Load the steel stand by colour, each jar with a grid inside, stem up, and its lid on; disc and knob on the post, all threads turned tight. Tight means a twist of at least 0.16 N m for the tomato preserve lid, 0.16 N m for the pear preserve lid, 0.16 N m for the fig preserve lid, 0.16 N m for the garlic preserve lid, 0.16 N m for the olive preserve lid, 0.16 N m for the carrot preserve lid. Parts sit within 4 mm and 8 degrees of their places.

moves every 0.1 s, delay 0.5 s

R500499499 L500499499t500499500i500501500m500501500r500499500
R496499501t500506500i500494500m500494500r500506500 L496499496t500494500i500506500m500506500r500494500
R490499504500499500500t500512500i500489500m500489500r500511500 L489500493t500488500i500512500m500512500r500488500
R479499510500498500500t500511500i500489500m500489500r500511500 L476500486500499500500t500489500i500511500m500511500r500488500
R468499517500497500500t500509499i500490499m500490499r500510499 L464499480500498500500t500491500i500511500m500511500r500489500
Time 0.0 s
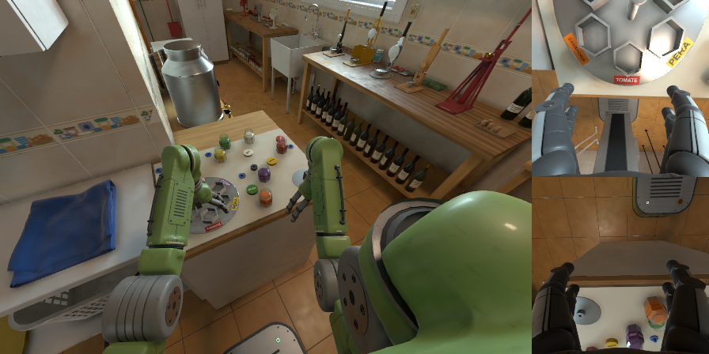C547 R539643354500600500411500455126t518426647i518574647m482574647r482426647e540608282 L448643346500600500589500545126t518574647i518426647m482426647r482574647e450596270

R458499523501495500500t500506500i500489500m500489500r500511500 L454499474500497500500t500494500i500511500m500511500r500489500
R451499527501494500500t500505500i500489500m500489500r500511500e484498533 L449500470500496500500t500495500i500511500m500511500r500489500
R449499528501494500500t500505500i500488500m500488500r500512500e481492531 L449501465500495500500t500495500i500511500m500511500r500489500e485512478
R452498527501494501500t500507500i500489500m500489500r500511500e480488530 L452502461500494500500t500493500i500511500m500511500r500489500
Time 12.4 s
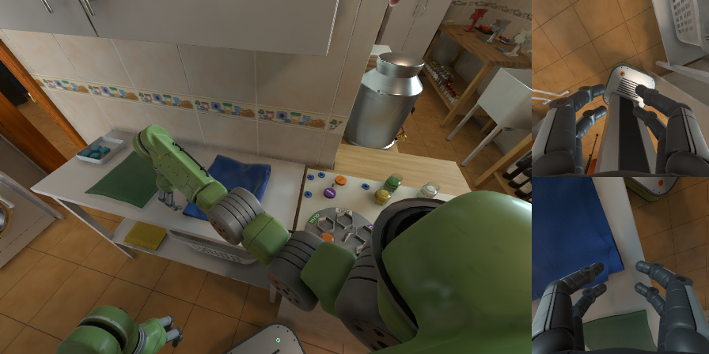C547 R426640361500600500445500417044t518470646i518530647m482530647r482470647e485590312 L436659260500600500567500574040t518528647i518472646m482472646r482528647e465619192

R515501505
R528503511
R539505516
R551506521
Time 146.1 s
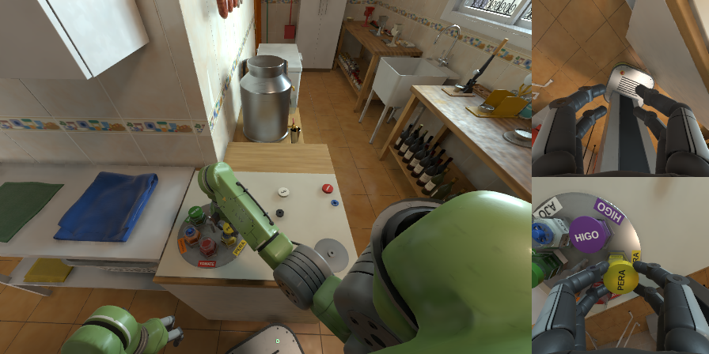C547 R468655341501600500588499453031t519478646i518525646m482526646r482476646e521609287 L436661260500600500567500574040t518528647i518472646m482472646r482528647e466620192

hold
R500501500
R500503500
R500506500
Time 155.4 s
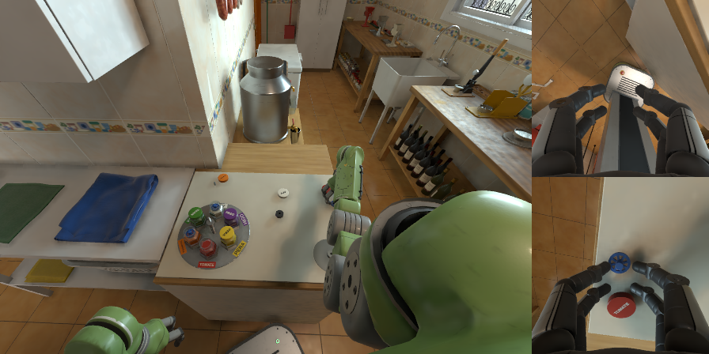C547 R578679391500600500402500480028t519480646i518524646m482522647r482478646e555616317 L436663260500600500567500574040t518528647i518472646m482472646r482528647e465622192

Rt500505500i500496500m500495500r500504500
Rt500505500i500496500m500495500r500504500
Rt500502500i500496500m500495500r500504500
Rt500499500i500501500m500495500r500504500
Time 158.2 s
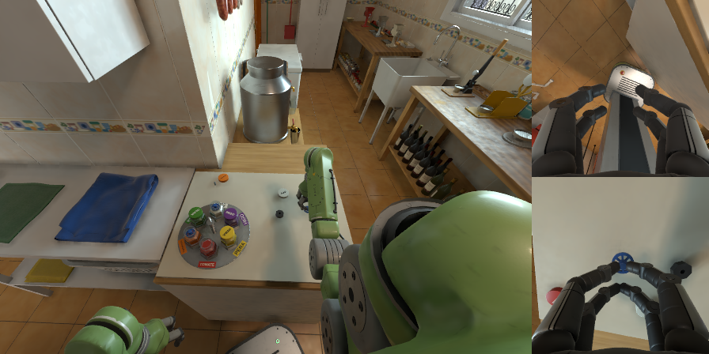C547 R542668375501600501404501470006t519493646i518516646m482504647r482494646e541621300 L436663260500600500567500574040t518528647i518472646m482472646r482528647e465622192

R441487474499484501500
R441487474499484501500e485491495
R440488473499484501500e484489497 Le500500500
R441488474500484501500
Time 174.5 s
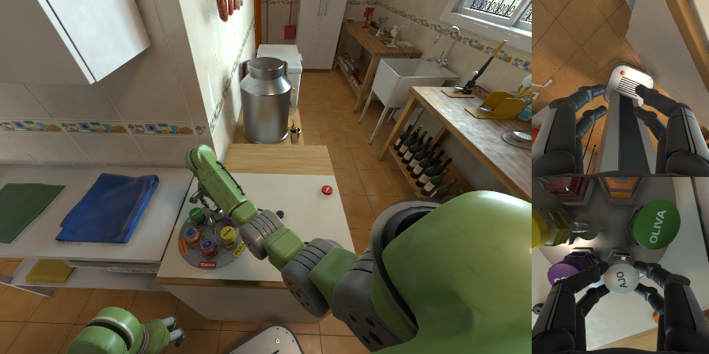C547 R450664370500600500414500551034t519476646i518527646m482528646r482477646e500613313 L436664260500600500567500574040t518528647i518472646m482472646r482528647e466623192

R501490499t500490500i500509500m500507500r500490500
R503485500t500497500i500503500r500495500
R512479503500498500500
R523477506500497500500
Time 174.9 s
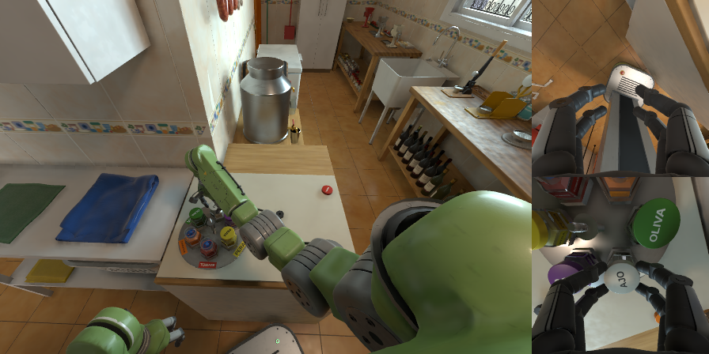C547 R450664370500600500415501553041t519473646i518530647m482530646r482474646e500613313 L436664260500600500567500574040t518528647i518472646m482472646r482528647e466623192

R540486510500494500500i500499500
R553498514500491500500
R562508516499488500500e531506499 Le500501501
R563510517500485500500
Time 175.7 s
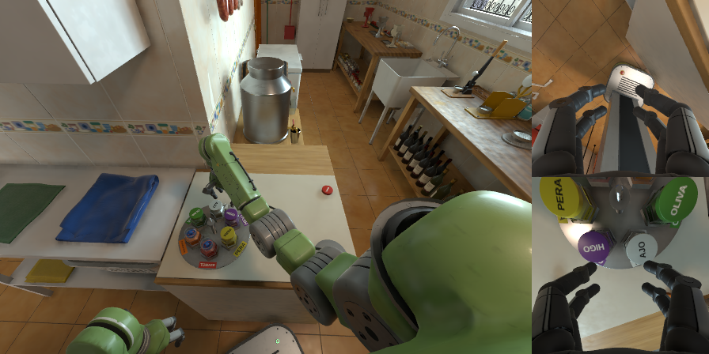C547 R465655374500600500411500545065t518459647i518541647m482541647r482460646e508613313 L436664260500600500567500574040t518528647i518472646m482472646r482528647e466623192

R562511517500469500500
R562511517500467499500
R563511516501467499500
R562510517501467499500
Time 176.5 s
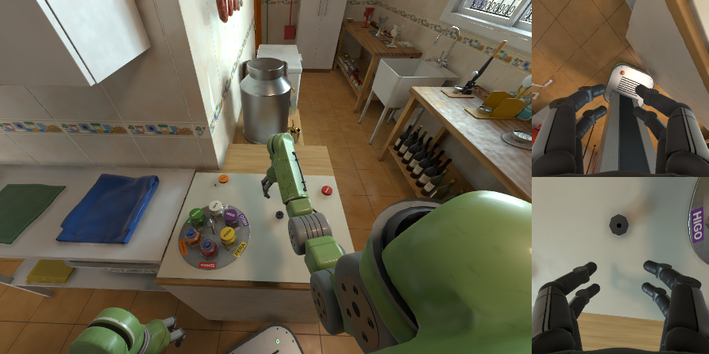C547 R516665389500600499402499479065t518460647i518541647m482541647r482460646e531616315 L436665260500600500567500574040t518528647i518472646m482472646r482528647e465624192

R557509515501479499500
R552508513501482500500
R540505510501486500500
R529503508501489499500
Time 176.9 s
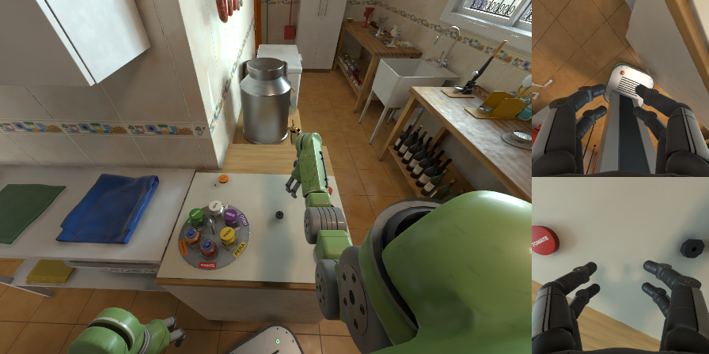C547 R542670397499600499422499438065t518460647i518541647m482541647r482460646e541613320 L436665260500600500567500574040t518528647i518472646m482472646r482528647e465624192

R517501505501493499500
R510500503501496499500
R505500500
hold
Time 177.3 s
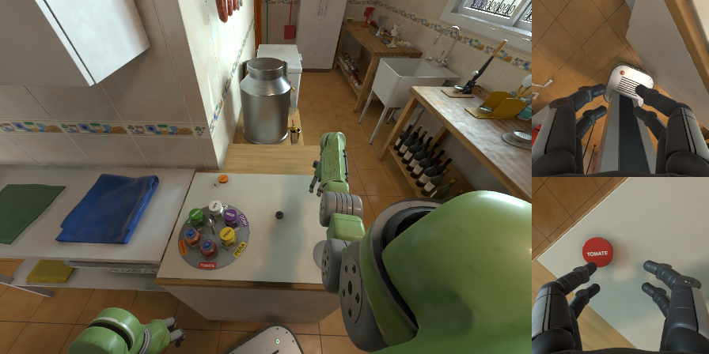C547 R566674403500600499444499417065t518460647i518541647m482541647r482460646e552608328 L436665259500600500567500574040t518528647i518472646m482472646r482528647e465624191

hold
R499498499
hold
hold
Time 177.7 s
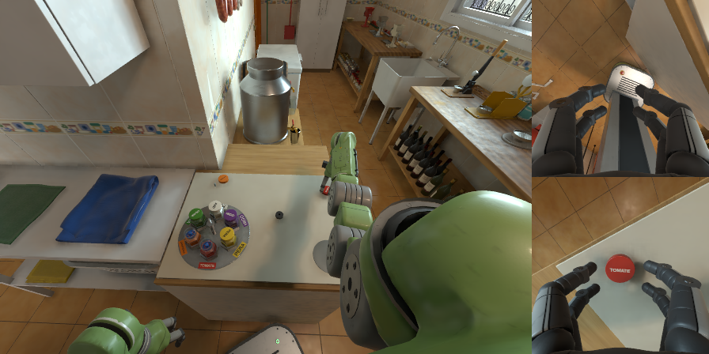C547 R575676406500600499455499411065t518460647i518541647m482541647r482460646e556604332 L436665259500600500567500574040t518528647i518472646m482472646r482528647e465624191

R498499499
R498498499
R498498498
hold
hold
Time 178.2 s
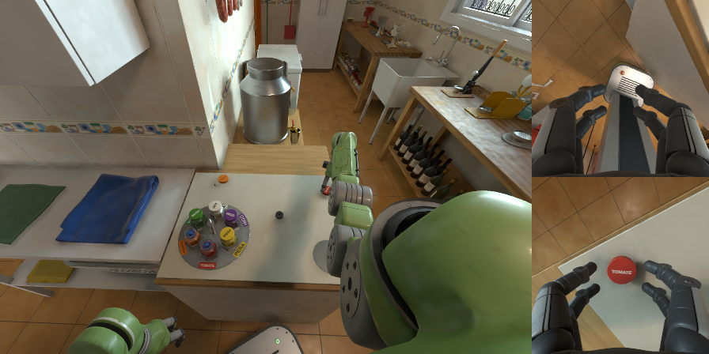C547 R576676406500600500455500411065t518460647i518541647m482541647r482460646e556604332 L436665259500600500567500574040t518528647i518472646m482472646r482528647e465624191

hold
R499503499t500505500i500495500m500495500r500505500
R499508498
R499513498t500505500i500495500m500495500r500505500
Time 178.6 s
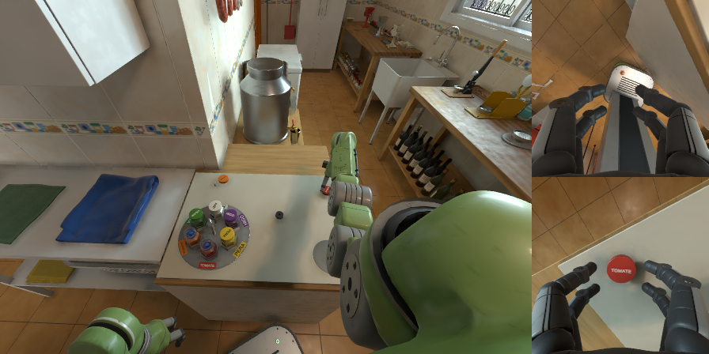C547 R575676406500600500455500411065t518460647i518541647m482541647r482460646e556604332 L436665259500600500567500574040t518528647i518472646m482472646r482528647e465624191

R499514498t500505500i500495500m500495500r500505500
R499512498t500505500i500495500m500495500r500505500
R499507498t500505500i500495500m500495500r500505500
R500502499t500505500i500495500m500495500r500505500
R500500499t500505500i500495500m500495500r500505500
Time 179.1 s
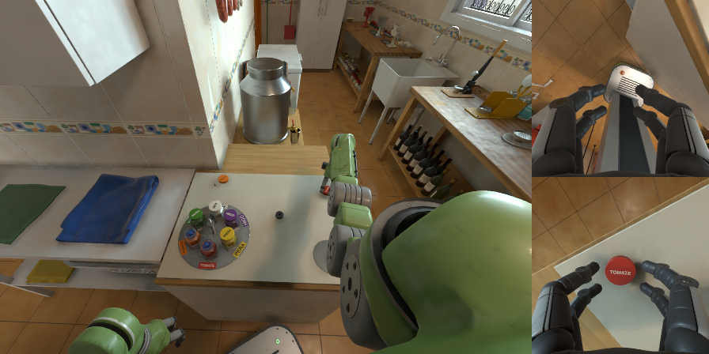C547 R575678406500600499455500411057t518464647i518537647m482537647r482464646e556605332 L436665259500600500567500574040t518528647i518472646m482472646r482528647e465624191

Rt500505500i500495500m500495500r500505500
Rt500505500i500494500m500495500r500505500
Rt500502500m500499500r500505500
Rt500499500i500498500r500505500
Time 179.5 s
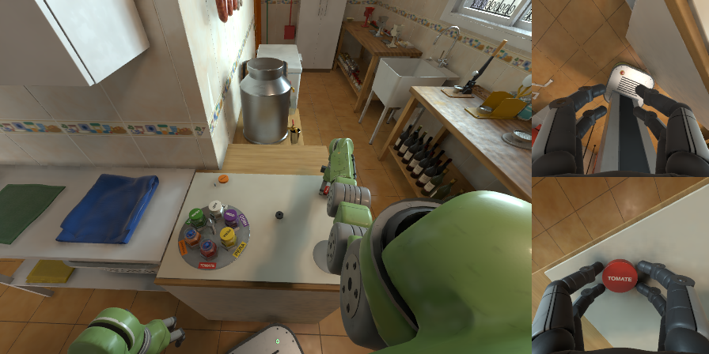C547 R575682406500600500455500411046t518470647i518532647m482532647r482469646e556606332 L436665259500600500567500574040t518528647i518472646m482472646r482528647e465624191

R500500499501499500500t500505498i500493498m500493498r500505498
Rt500514495i500480493m500480494r500517494
R500499499t500522492i500468488m500469488r500528488
R498494498t500523491i500466486m500467486r500532486
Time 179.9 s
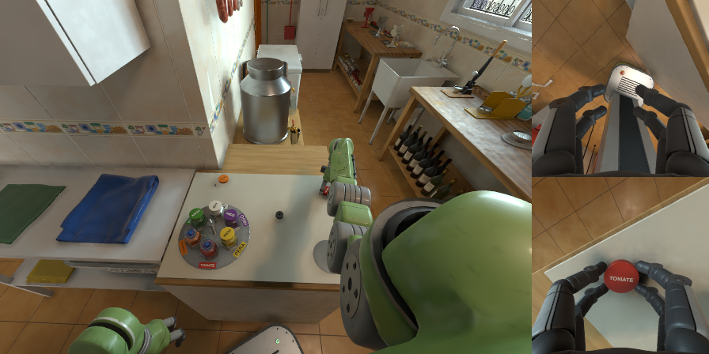C547 R575682406500600499455500411038t518475647i518529647m482529647r482474646e556605333 L436665260500600500567500574040t518528647i518472646m482472646r482528647e465624192

R493488495i500468487m500469487
R481483487500499500500m500470488
R468481479500498500500i500468487r500530487
R455482472500496500500
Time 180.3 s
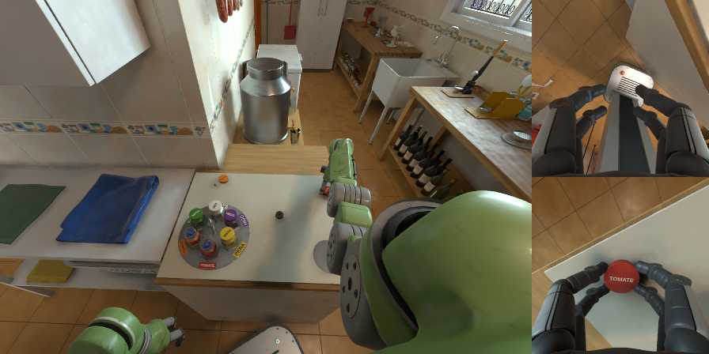C547 R575683406500600500455500410034t518476646i518527646m482526646r482477646e556606332 L436665260500600500567500574040t518528647i518472646m482472646r482528647e465624192

R447484468499493500500
R444487465499489501500
R444488465499487501500
R443489465499484500500
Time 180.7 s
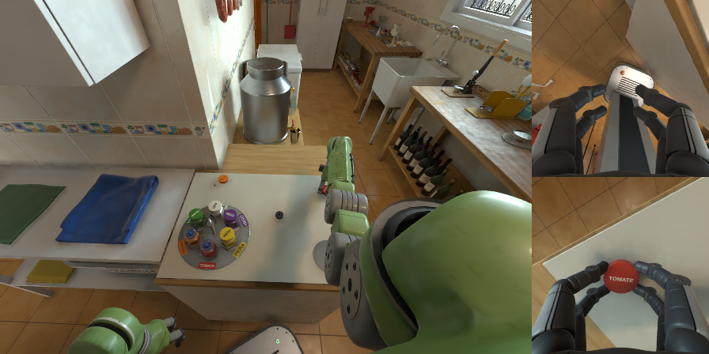C547 R570678403500600500456500410033t519477646i518526646m482525646r482478645e554608328 L436665259500600500567500574040t518528647i518472646m482472646r482528647e465624191

R443489466499481500500
R444490466499478500500
R444490466499475501500
R443490465499472501500
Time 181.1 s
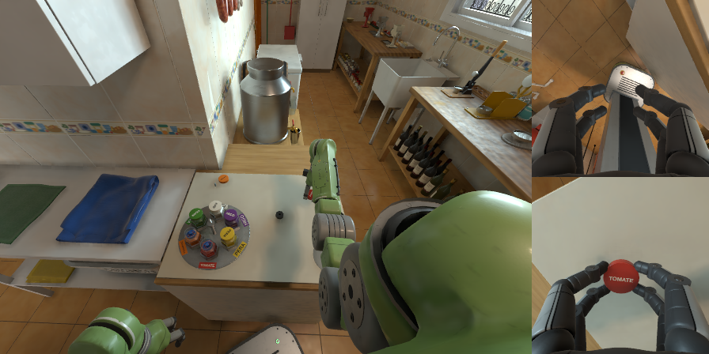C547 R549672390500600501467501406033t519477646i518526646m482525646r482477645e545616315 L436665260500600500567500574040t518528647i518472646m482472646r482528647e465624192

R443489465499470501500
R443490465499469500500
R443490466499469500500
R443490465499469501500
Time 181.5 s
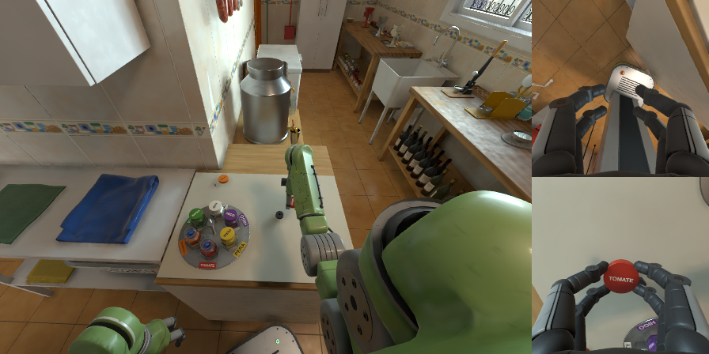C547 R526668377501600501493501400033t519477646i518526646m482525646r482477645e536618302 L436665260500600500567500574040t518528647i518472646m482472646r482528647e465624192

R444490466499469501500
R444490466499471501500
R444489466500473501500
R444490465500476501500
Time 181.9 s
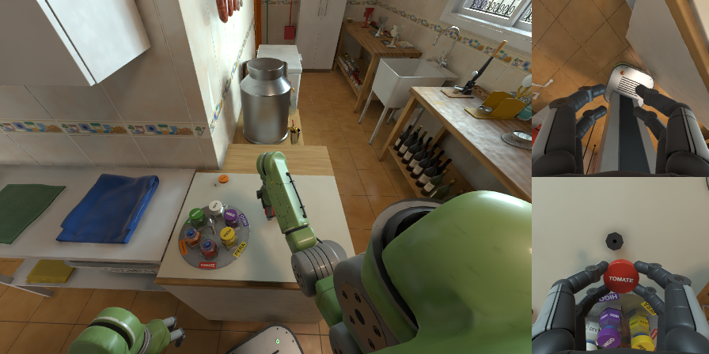C547 R503663363501600501535500406033t519477646i518526646m482525646r482477645e531618293 L436665260500600500567500574040t518528647i518472646m482472646r482528647e465624192

R444491466500479501500
R448493468499482500500
R454495471499484500500
R464499477499487501500i501468488m501470488r501530487
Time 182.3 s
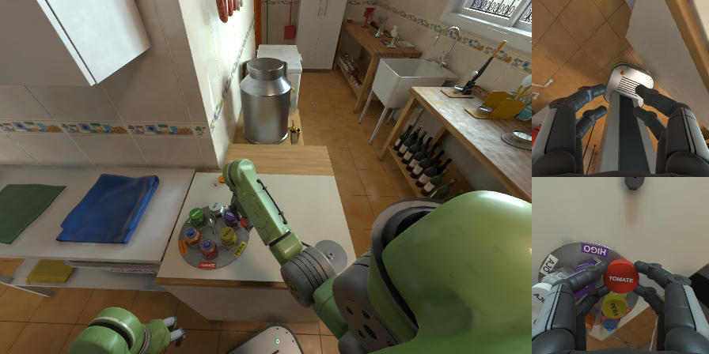C547 R480659349501600500570500429033t519477646i518526646m482525646r482477645e525615289 L436665260500600500567500574040t518528647i518472646m482472646r482528647e465624192

R475503484500491501500i501468488m501470488r501530487
R487506491500494501500i501468488m501470488r501530487
R495507496500496501500i501468488m501470488r501530487
R499504499i501468488m501470488r501530487
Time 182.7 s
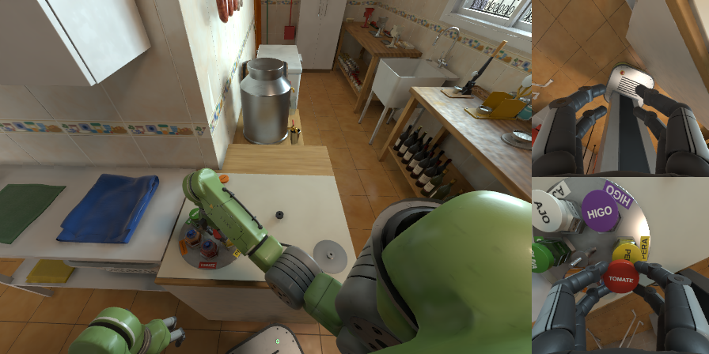C547 R458656336501600500587499452033t519477646i518526646m482525646r482477645e517612288 L436665260500600500567500574040t518528647i518472646m482472646r482528647e465624192

Ri502468488m502470488r501530487
Ri502468487m502470488r502530487
Ri502468487m502470488r502530487
Ri502468488m502470488r502530487
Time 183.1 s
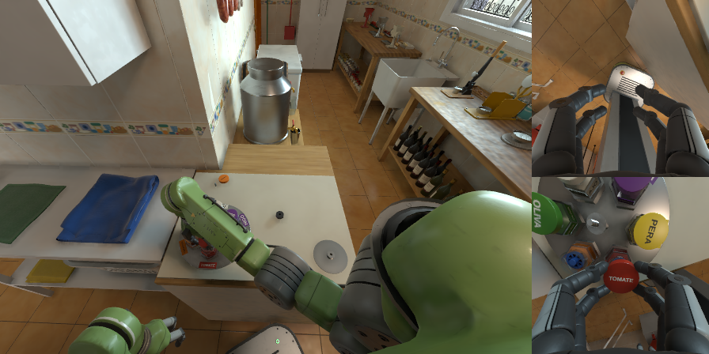C547 R449658330501600500593499463033t519477646i518526646m482525646r482477645e511612287 L436665260500600500567500574040t518528647i518472646m482472646r482528647e466624192

Ri502468488m502470488r502530487
R502500499i502468488m502470488r502530487
R503500500i502468487m502470488r502530487
Ri502468487m502470488r502530487
Ri502468488m502470488r502530487
Ri502468488m502470488r502530487
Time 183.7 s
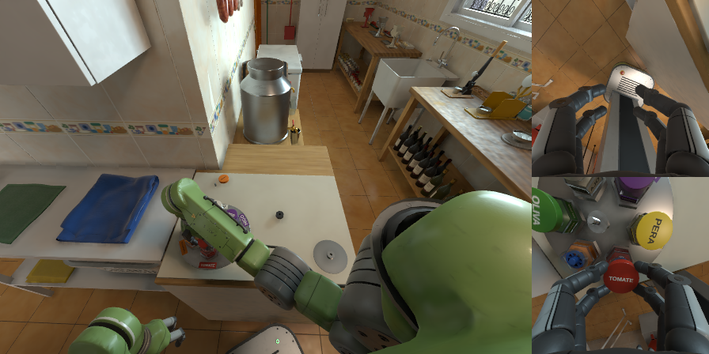C547 R449659330500600500593500464033t519477646i518526646m482525646r482477645e511612287 L436665260500600500567500574040t518528647i518472646m482472646r482528647e466624192

Ri502468488m502470488r502530487
R500500499i502468487m502470488r502530487
R499500499t498523491i502468487m502470488r502530487
R499501499i502468488m502470488r502530487
R499502499i502468488m502470488r502530487
R499504499i502468488m502470488r502530487
R500506499i502468488m502470488r502530487
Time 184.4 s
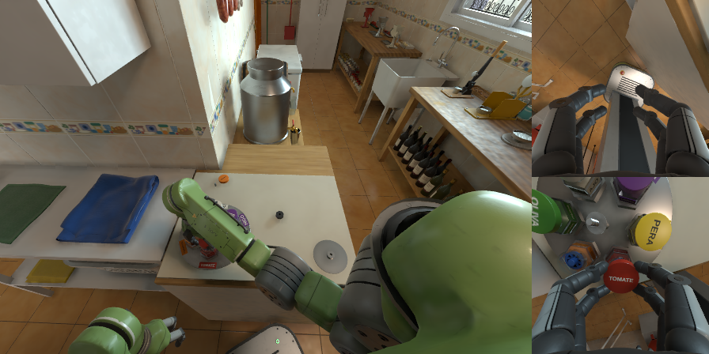C547 R449659330500600500593500464033t519477646i518526646m482525646r482477645e511613287 L436665260500600500567500574040t518528647i518472646m482472646r482528647e465624192

R501508499i502468488m502470488r502530487
R501508499i502468488m502470488r502530487
R501506500i502468488m502470488r502530487
R501504500i502468488m502469488r502530487
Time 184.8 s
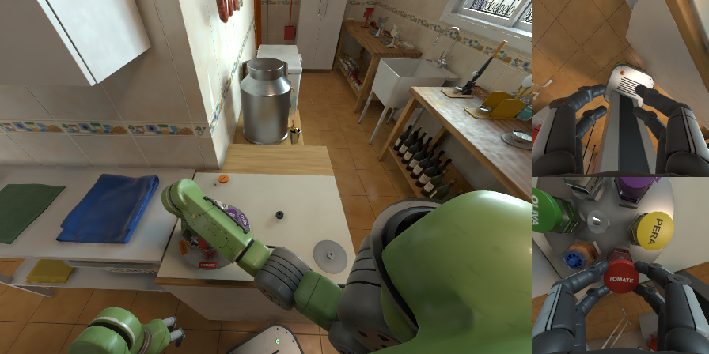C547 R449659330500600500593500464033t519477646i518527646m482525646r482478645e511613287 L436665260500600500567500574040t518528647i518472646m482472646r482528647e465624192

R501504499500506500500t499522491i502468487m502469487r502530487
R501505500499516500500i502468487m502469487r502530487
R501505500499529500500i502468487m502469487r502529487
R502505500499543500500i503468488m503469487r502529487
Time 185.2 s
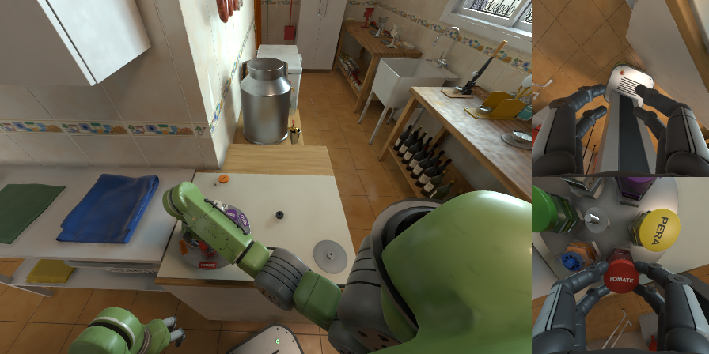C547 R448662330500600500593500464033t519477646i518527646m482525646r482478645e511614287 L436665260500600500567500574040t518528647i518472646m482472646r482528647e466624192

R502504500499551500500i503468488m503469487r503530487
R502501500499554500500i503468488m503469487r503529488
R502500499500554500500i503468488m503469487r503529488
R502500499500554500500i503468488m503469487r503529488
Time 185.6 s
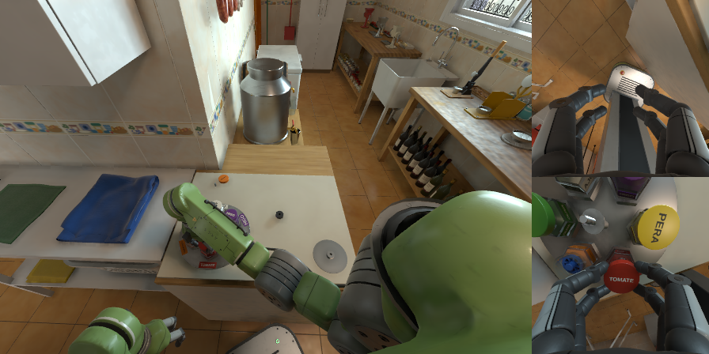C547 R448663330499600501589501455033t519478646i518527646m482525646r482478645e510615288 L436665260500600500567500574040t518528647i518472646m482472646r482528647e465624192

R502500499500554500500i503468488m503469487r503529488
R501501499499554500500i503468488m503469487r503529488
R501501499499554500500i503468488m503469487r503529488
R502500499500554500500i503468488m503469487r503529488
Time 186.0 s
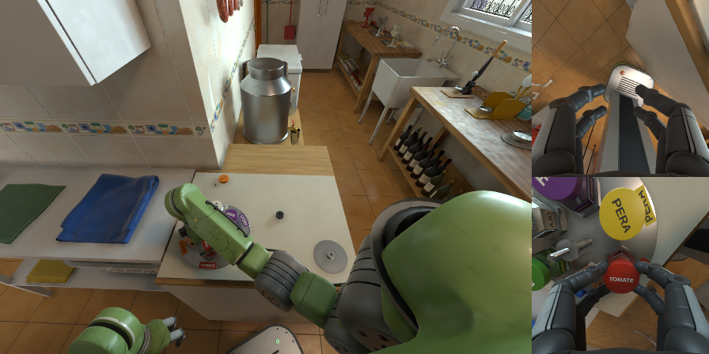C547 R448664330500600500542500409033t519478646i518526646m482525646r482478645e510619287 L436665260500600500567500574040t518528647i518472646m482472646r482528647e466624192

R502500499500554500500i503468488m503469487r503529488
R502500498500554500500i503468488m503469487r503529488
R502501498500554500500i503468488m503469487r503529488
R501501498500553500500i503468488m503469487r503529488
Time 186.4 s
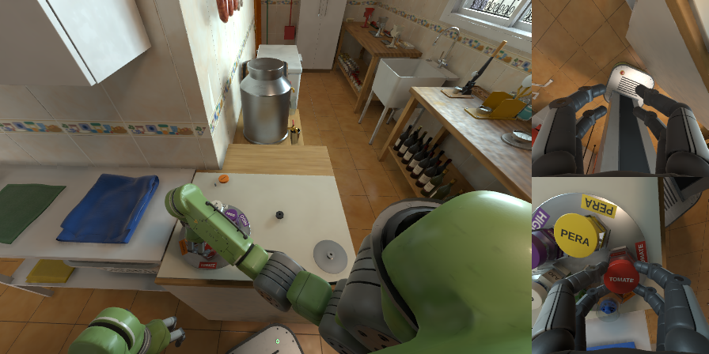C547 R449664331500600500468500405033t519478646i518526646m482525646r482478645e510622288 L436665260500600500567500574040t518528647i518472646m482472646r482528647e466624192

R501501498500550500500i503468488m503469487r503529488
R502501498500545500500i503468488m503469487r503529488
R502501498500536500500i503468488m503469487r503529488
R501501499500528500500i503468488m503469487r503529488
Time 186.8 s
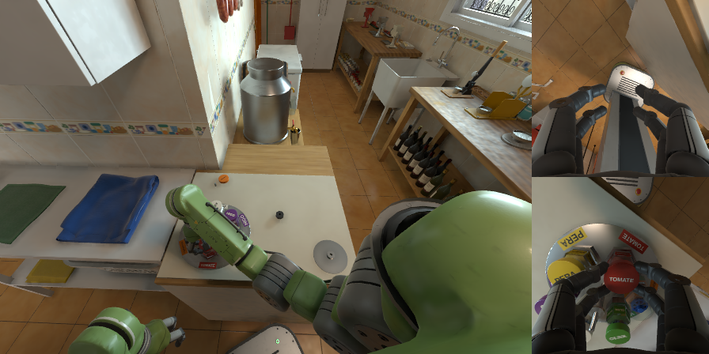C547 R449664330500600500411500455033t519478646i518527646m482525646r482478645e509625288 L436665260500600500567500574040t518528647i518472646m482472646r482528647e466624192

R501501499499520500500i503468488m503469487r503529488
R502500499499513500500i503468488m503469487r503529488
R502500499500507500500i503468488m503468487r503529488
Ri503468488m503468487r503529488
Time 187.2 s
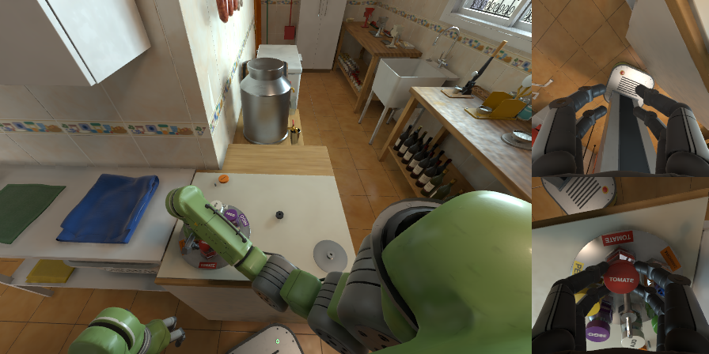C547 R449665330500600500403500524033t519478646i518527646m482525646r482478645e509628289 L436665260500600500567500574040t518528647i518472646m482472646r482528647e465624192

R502500498500501500500i503468488m503468487r503529488
Ri503468488m503468487r503529488
Ri503468488m503468487r503529488e503486498
Ri503468488m503468487r503529488
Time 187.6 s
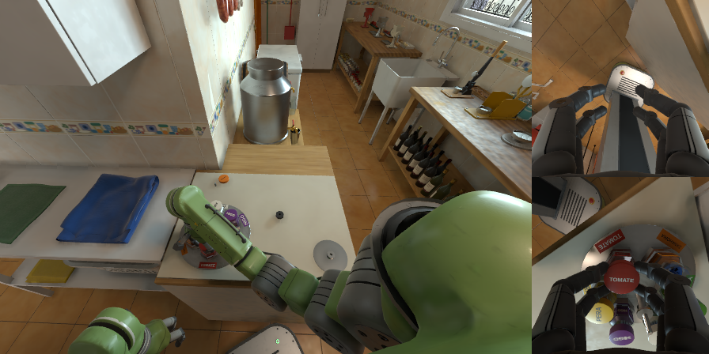C547 R449665330500600500415500552032t519478646i518526646m482526646r482478645e508629289 L436665260500600500567500574040t518528647i518472646m482472646r482528647e466624192

Ri503468488m503468487r503529488
R501500499500503500500i503468488m503468486r503529488
R501500499500506500500i503468488m503468486r503529488
R502500499500508500500i503468488m503468486r503529488
R502500499500507500500i503468488m503468486r503529488
R502500499500505500500i503468488m503468486r503529488
